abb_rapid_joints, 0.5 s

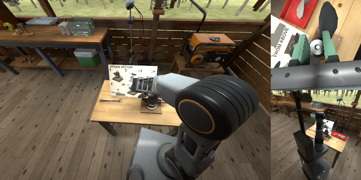R joints -46 12 123 -58 63 -51, 413 162 256, 54 -54 -65, -71 -70 0, 27. Torso joints 512. Base. Head 17 53. Camera 11 188 752, 57 18 -80, 29 -96 0
MoveAbsJ [-46.1,12.5,123.1,-58.4,62.9,-51.4], vmax, fine, tool0;
g_MoveTo 26.8;
Set_torso [512.5];
Set_base [0.0,0.0,0.0];
Set_head [17.0,53.1];

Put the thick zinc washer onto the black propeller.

MoveAbsJ [-46.4,13.6,123.8,-59.8,62.4,-49.1], vmax, fine, tool0;
g_MoveTo 17.9;
Set_head [16.9,53.1];
